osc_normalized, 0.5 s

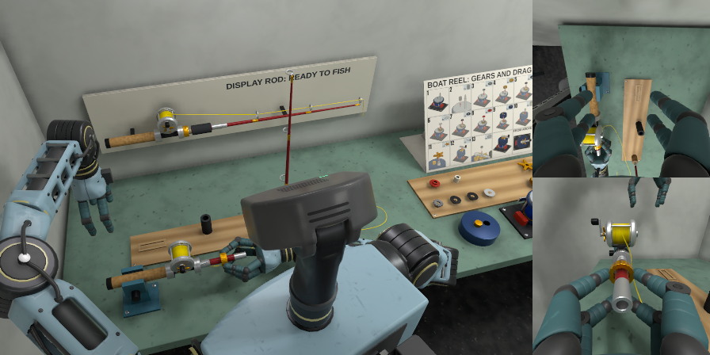R 400 -35 82, 31 95 0, 95 -31 0, 26, tips 18 -21 130, 19 22 131, -19 6 126, -19 -7 127. L 566 189 251, 0 1 -100, 95 -30 0, 75, tips 18 46 131, 19 -45 131, -19 -46 131, -19 46 131. Base. Camera -177 228 995, 60 -39 -70, -54 -84 0

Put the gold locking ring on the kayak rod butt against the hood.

[0.000, 0.000, 0.000, 0.000, 0.000, 0.000, 0.29, 0.000, -0.135, 0.026, 0.000, 0.182, 0.048, 0.000, 0.116, 0.031, 0.000, -0.112, 0.028, 0.000, 0.000, 0.000, 0.000, 0.000, 0.000, -0.34, 0.000, 0.000, 0.000, 0.000, 0.000, 0.000, 0.000, 0.000, 0.000, 0.000, 0.000, 0.000, 0.000, 0.000, 0.000]
